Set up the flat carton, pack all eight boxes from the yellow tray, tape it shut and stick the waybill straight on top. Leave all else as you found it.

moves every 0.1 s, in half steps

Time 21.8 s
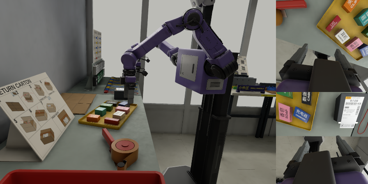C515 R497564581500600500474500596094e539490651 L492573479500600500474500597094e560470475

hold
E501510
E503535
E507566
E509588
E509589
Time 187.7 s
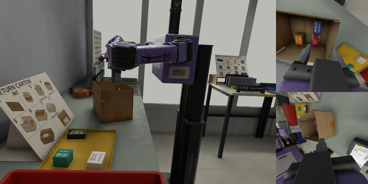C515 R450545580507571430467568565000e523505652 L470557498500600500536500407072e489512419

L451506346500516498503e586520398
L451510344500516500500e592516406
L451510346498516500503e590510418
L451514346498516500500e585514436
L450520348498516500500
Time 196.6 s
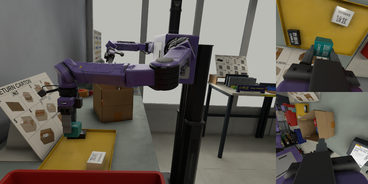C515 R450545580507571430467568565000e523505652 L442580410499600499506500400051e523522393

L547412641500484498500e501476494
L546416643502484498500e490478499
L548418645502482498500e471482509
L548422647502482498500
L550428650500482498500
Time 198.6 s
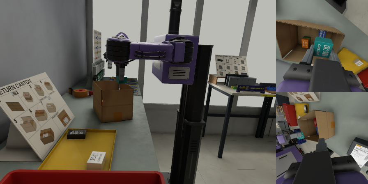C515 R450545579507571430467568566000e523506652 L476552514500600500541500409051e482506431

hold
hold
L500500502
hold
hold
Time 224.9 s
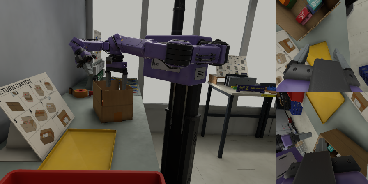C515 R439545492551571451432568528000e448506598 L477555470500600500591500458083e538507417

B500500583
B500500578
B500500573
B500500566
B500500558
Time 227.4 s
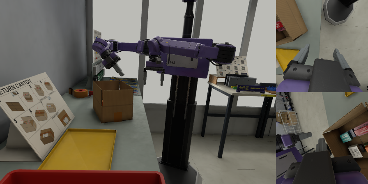C515 R481545506565571473427568501000e450506603 L524555500500600500600500495083e603507473

B501500486
B501500472
R499500503 B500500460
R500498509 L500498509 B500500448
L499498507 B500500439
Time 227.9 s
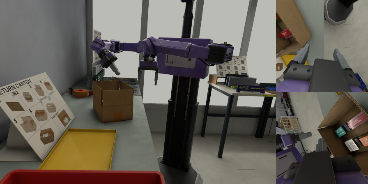C515 R472545518562571466427568510000e453506616 L515555507500600500599500483083e593507471

R499500503 B500500430
B500500423
L500500500 B500500418
B500500415
B500500414
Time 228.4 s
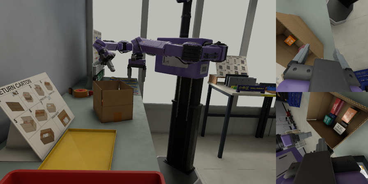C515 R460545550551571451433568529000e468506649 L498555528500600500590500457083e564507473

B500500415
B500500418
B500500423
B500500429
B500500437
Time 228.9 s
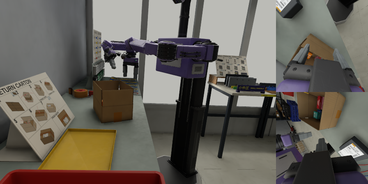C515 R458545584536571439443568546000e492506678 L488555553500600500576500435083e537507482

B500500447
B500500459
B500500472
R500500496 L500500496 B500500484
R501500494
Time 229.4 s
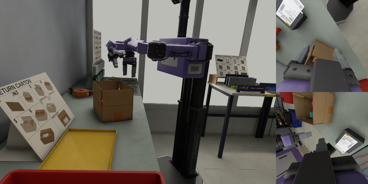C515 R459545598529571435448568552000e506506689 L486555563500600500568500427083e524507489

L500500496
hold
hold
hold
R487510455
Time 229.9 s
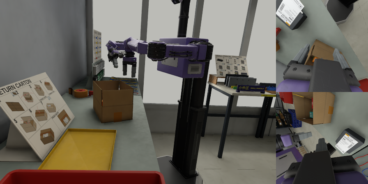C515 R459545597528571435448568552000e506506689 L486555563500600500568500427083e524507489

R474522410
R463532372500498500500
R460536364
R462534365499498502500
R466532375 L499500497500496500500
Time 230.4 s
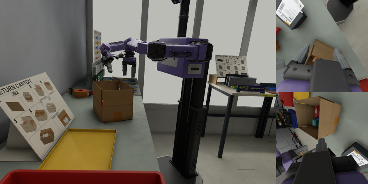C515 R451552571530571436447568551000e488501674 L486555563500600500568500427083e524507489

R477524413 L496500481500474500500
R489516456 L488500458500448500500
R496510489 L483500440500430500500e519478458
R498508499 L482500437500424500503e519482458
R499508502e500510504 L482500437500424500500e522482460
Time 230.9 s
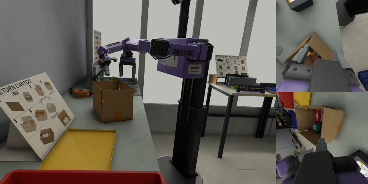C515 R449555563529571436447568551000e481501665 L484555554500600500590500455086e527503483

R500508500 L480500436500422500500e522476461
R502512501 L481504435498424499500e523478464
R501506498 L480500436498424499500e520478470
R500508500 L482500437498424499500e518480473
R500508500 L482500437500424500503e522480470
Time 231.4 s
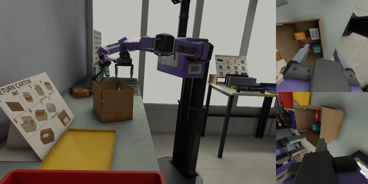C515 R449557563529571436447568551000e481502665 L479556539500600500598500519086e532499475

R500508500 L480500436500424500500e520480474
R500508500 L480500436500424500500e523480473
R500508500 L480500436500424500500e518482479
R500508500 L480502436500424500500e517482481
R500508500 L482502437498424499500e520484480
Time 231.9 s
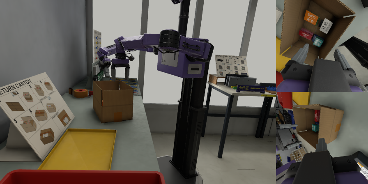C515 R449559563529571436447568551000e481503665 L474556525500600501571499570089e536494469

R500508500 L482500437498424499500e519484482
R500508500 L482500437497424501500e518484484
R500508500 L480500436499424502503e515484487
R502508501 L479502438499424502500e514486489
R502508501 L480502436500424500500e513486490
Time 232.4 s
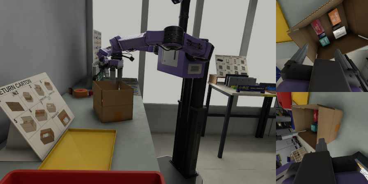C515 R449561563529571436447568551000e481503665 L470556511500600500521500598092e540491466

R503508499 L480500436500424500500e512486492
R500508500 L482500437500424500500e510488493
R500508500 L482500437500424500500e510490493
R500508500 L483500440500428500500e506490496
L488500458500450500500e503496497
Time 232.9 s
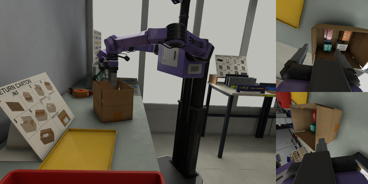C515 R449562563529571436447568551000e481504664 L466556499500600500469500595092e542489465

Le503496499
L499500497499494502500
hold
hold
hold
hold
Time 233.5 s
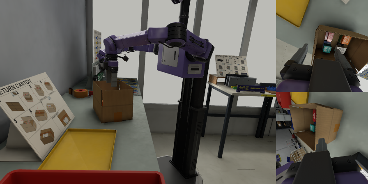C515 R449563563529571436447568551000e480504664 L466556496500600500458500591092e542488464

R507528484 L496544505
R515554467 L492580514e478540510
R526556446 L484584532e466544522
R528534432 L474548550e463528534
R533524427 L471520561e462514542
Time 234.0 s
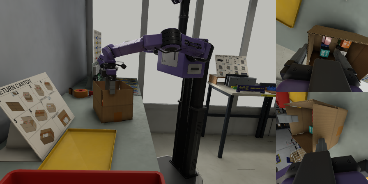C515 R452570555529571436447568551000e477506659 L463568501500600500459500591092e538494468

R534534434 L474518567
R527548449 L472530568
R519556462 L472544568
R510554478 L472558562
R506546492 L475566557e468546547
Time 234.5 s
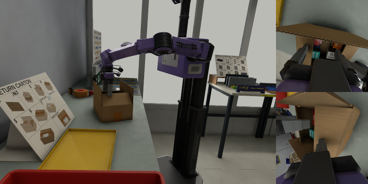C515 R458580543529571435447568550000e474509650 L457576515500600499459501591092e530498479

R504518502500496511500 L482566540
R505484509496490524500 L489556526502500501500
R510446517493484545500e515466544 L495536511
R515416520491478559500 L500518504502500501503
R516400523489474569500 L501508503
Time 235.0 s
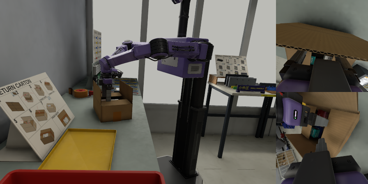C515 R460572546515574434426552541000e476505656 L455585519500600500459500591094e526504484

R522400521489472569500 L502504501
R542414514491476559500
R571434508493480545500e530474546
R610464499495488526500e520484529
R634490485e502492501
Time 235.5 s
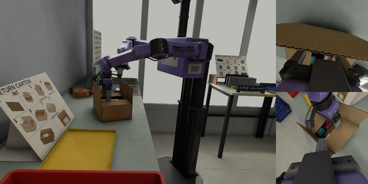C515 R474557548498572431406523526000e483497667 L455585519500600500459500591094e526504484

R624524452e469494447
R590544420e445506401
R532546414
R484532432
R453520457
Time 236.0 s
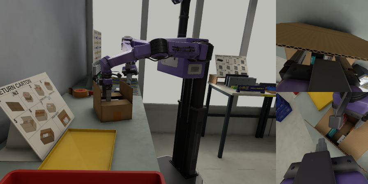C515 R486564533499572431406523526000e475497651 L455585520500600500459499591094e526505484

R450518475
R454520482
R457524483
R457526483502502501500 L501506498
R457528483
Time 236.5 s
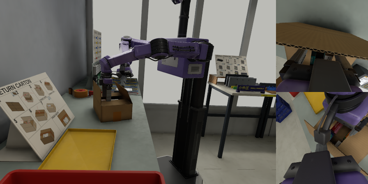C515 R479567530499572430406523525000e473497646 L455585520499600500459500591094e526505484

R457534483
R455544482
R457550483
R463556486
R468566488e492536473
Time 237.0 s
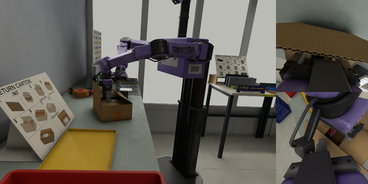C515 R470575526498571429406522525000e472500642 L455586519499600501459499591094e526506484

R474572490
R488548492
hold
hold
hold
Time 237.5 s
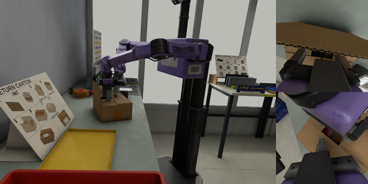C515 R468582525498572431406522526000e471504638 L455585519500600500459500591094e527505483

L503450497500512500500
L507398494500524500500
L508352492500534500500e520426474
L509356489501538498500e521436478
L505392483501548498500e514462482
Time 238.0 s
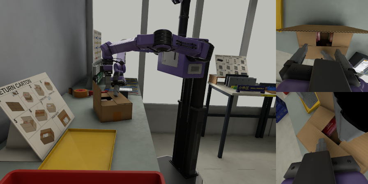C515 R468582525498572431406522526000e471504638 L457562519499600500478500598094e529495480

L502436475499558497500e514482484
L501474468499568497500e510504483
L498490464500572500500e506516481
L499498462500574500500e507522479
L498502464500574500500e509524480
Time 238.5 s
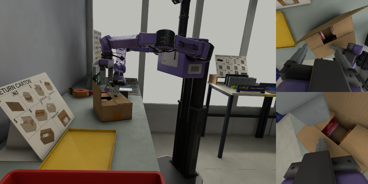C515 R468582525498572431406522526000e471504638 L457556512500600500530500596094e532494476

L500502465500572500500e509524480
L498502464500572500500
L498502464500574500500
L498502464500574500500
L499502467500574500500e503522488
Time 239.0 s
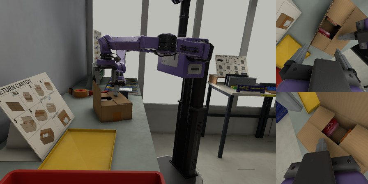C515 R468582525498572431406522526000e471504638 L457556505500600500576500565094e534499472

L499508467498568499500e505526489
L503540477500550500500
L511570490500528500500
L530570507500512500500
L546544519e522514470
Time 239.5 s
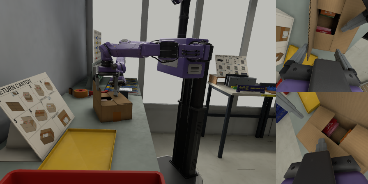C515 R468582525498572431406522526000e471504638 L459565501500600500592500540094e536506469

L557528525e527510468
L556534523e526514472
L546548518e517522481
L537558514
L524564511
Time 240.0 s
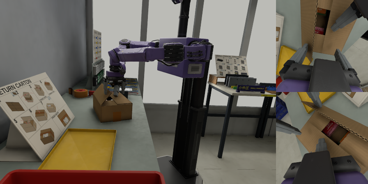C515 R468582525498572431406522526000e471504638 L469573506498600499592502540094e541508463

L515566505
L504564500
R494502504 L499558497e497532507
R484488526 L495542496
R472474553e513482558
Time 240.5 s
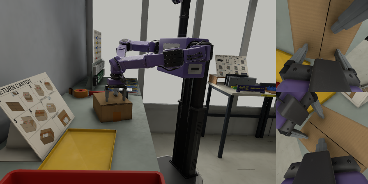C515 R467581527498572431406522526000e471504639 L471583507499600500592501539094e541514463

R458476584 L496512498
R456488594
R456514590
R461530577
R473530551
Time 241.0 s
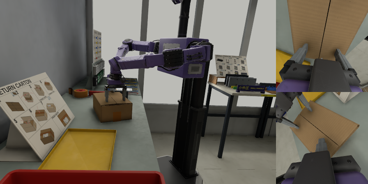C515 R459581546498572431406522526000e476503656 L471583507499600500592501539094e541514463

hold
R492508508
hold
hold
hold
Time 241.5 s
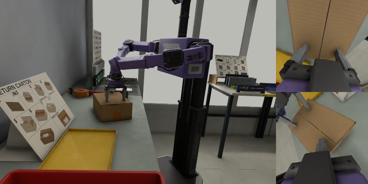C515 R459582547498572431406522526000e477504658 L471584507499600500592501540094e541514463

R482506496 L502510501501484498500
R466506492 L505510504501470498500
R454506486 L510510507501460498500
R452508481 L513510510501458498500
R452508479 L515510511501456498500e501496498
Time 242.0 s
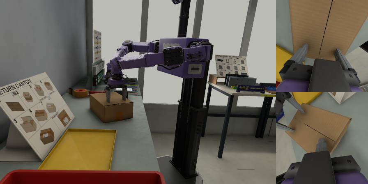C515 R453582546499572431406523526000e476506656 L472584508499600500583501556094e541512463

R453506477 L513510515501456498500
R456506476 L511510516502456496500
R457506474 L510512517502458496500
R458506471 L507510518502458496500e496498505
R459506469 L506510520501458498500e495504506
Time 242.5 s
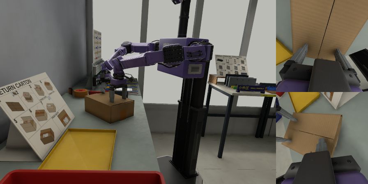C515 R444582541498572431406523526000e474508650 L474584511499600499558501581094e541510463

R460506467e491520465 L505510522501458498500e493498506
R463506466 L505510524503458499500e492494508
R465506465 L502510525503458499500e488496512
R470506465 L499510526501460498500
R477506472 L498510519501472498500
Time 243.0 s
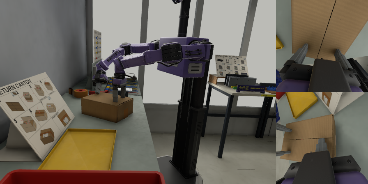C515 R436582535498572431406522526000e472511643 L475584516500600499531501595094e539509465

hold
hold
hold
R491474509504508495510
R484450532510518491524e503452523 Le500504500
R468452571520536485500e508436536
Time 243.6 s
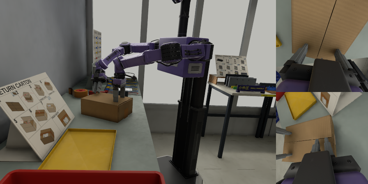C515 R435578535497574433408523530024e471508642 L475584516500600500528500596094e538508465

R462482606529548480516 L498510504
R455508626535558476500
R452518632537560475517
R451520636538560473500e512458518
R452522638538560473503e511470516
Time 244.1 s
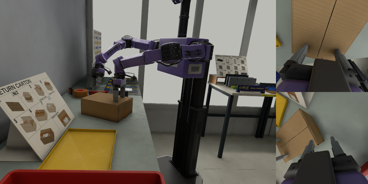C515 R426578561488589456432525569057e474495650 L475584516500600500528500596094e538508465

R451524645537558475500e509482515
R449526648535556476500e506490511
R450528653534554478500e503496508
R448528656534554478500e501500503
R449530659534552478500
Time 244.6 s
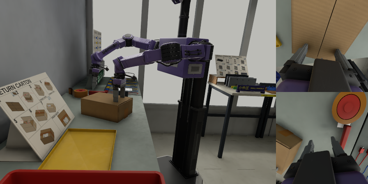C515 R416583593492598484471513595060e476493653 L475584516500600500528500596094e538508465

R450528651531548479500
R466520605522534486500
R481510553
hold
hold
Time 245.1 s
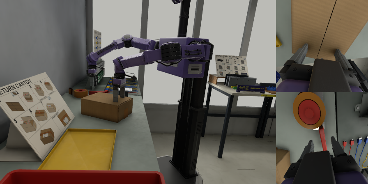C515 R409586613500600499494501600060e475495651 L475584516500600500528500596094e538508465

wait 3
R497504501
hold
hold
R497502501
L499510502
hold
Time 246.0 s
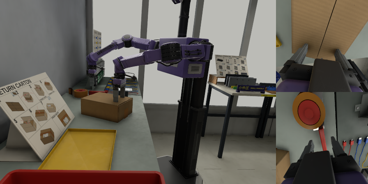C515 R409587613500600500494500600060e475495651 L475584516500600500528500596094e538508465

R497508501500500500497
R498540499
R498576499
R500604500e485556474
R499608502e487564475
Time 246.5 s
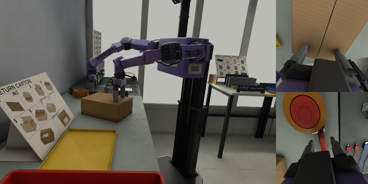C515 R409599613500600500494500600057e473500647 L475584516500600500528500596094e538508465

R500586500
R499560502500500500497
R498528499500500500497
hold
hold
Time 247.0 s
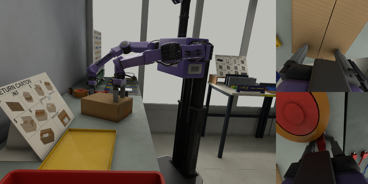C515 R409609613500600500494500600054e472508644 L475584516500600500528500596094e538508465

R497502501500500500483
hold
R498502499500500500481
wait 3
R500500500500500500490
hold
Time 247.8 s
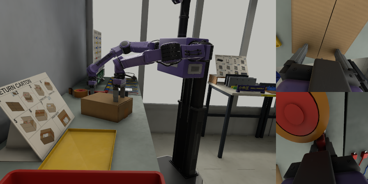C515 R409609613500600500494500600026e472508644 L475584516500600500528500596094e538508465

hold
hold
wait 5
R498456499
R498412499 L499512502
R495374498
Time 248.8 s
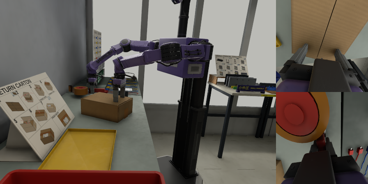C515 R410601613501600500494500600026e472504646 L475584516500600500528500596094e539508465

R497366501e521430542 L498512504
R497366501e521440540 L498514504
R498372495498502499500
R502402466482516492500
R507436435466530483500
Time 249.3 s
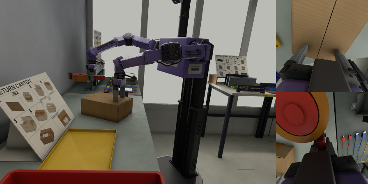C515 R410575611503600495499505600026e476491653 L475584516500600500528500596094e538508465

R509460410454542475500
R509466401449546471500
R510464399449546473500
R509464401447548472500e499522508
R506462402449548473500e501526513
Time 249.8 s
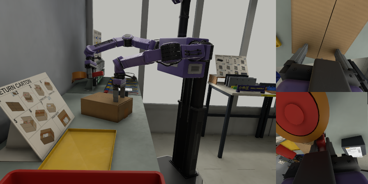C515 R414568590516589456536536586026e475494651 L475584516500600500528500596094e538508465

R505462401449548473500 L499514502500498500500
R505460401449546473500
R504460403449548473500
R503458405447548472500
R502458407449548473500
